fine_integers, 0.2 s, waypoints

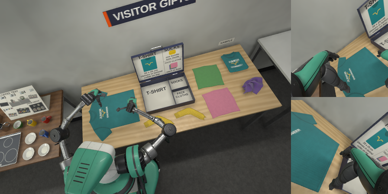R 532 -219 968, -1 0 -100, 100 -2 -1, 96, tips 15 -12 123, 21 106 124, 4 106 125, -13 107 122, -28 104 102. L 538 -26 1215, 0 0 -100, -100 0 0, 96, tips 15 12 123, 21 -106 124, 4 -106 125, -13 -107 122, -28 -104 102. Base. Camera -131 -415 2270, 48 4 -87, -20 -97 -16
53226,-21943,96754,-22394,-21941,27,9600,1494,-1208,12305,2110,10569,12422,396,10635,12531,-1254,10672,12161,-2815,10438,10221,53758,-2615,121526,22212,-22216,-3,9600,1504,1197,12309,2112,-10565,12424,394,-10618,12530,-1257,-10691,12154,-2816,-10439,10221,0,0,0

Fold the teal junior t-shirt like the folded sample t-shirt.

53349,-21451,96449,-22376,-22019,13,9600,1492,-1200,12307,2113,10562,12425,393,10631,12533,-1256,10666,12164,-2816,10434,10224,53761,-2614,121516,22213,-22214,-3,9600,1504,1198,12309,2112,-10565,12424,394,-10618,12530,-1257,-10691,12154,-2816,-10439,10221,16,17,-1
